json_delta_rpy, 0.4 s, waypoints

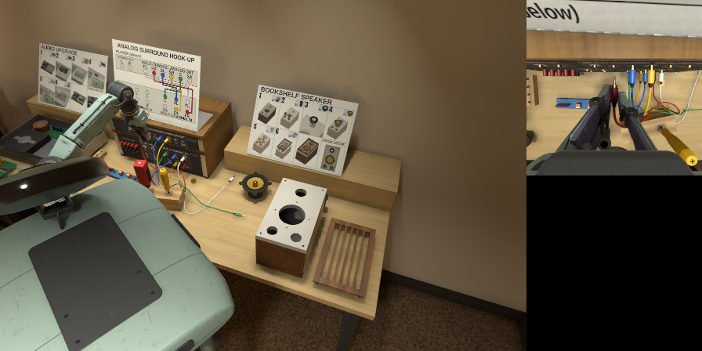R 728 -408 1028, 13 -23 -96, -87 -49 0, 11. Base. Camera -506 -9 1921, 56 -47 -68, -64 -76 1

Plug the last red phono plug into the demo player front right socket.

{"arm": {"position": {"x": 2.0, "y": -2.6, "z": -22.5}, "rotation": {"roll": 0.0, "pitch": -0.3, "yaw": 0.0}, "grip": 0.00}}
